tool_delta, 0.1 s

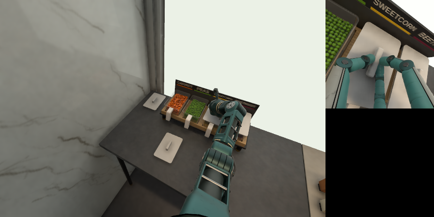R 327 615 598, 37 73 57, 86 -3 -51, 7, tips 0 -20 151, 7 4 150, -7 4 149. Base. Camera 1663, 0 71 71, 100 0 0

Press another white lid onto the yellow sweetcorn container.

R498500501500499500493t500504498i497496498m501498499 B500500500
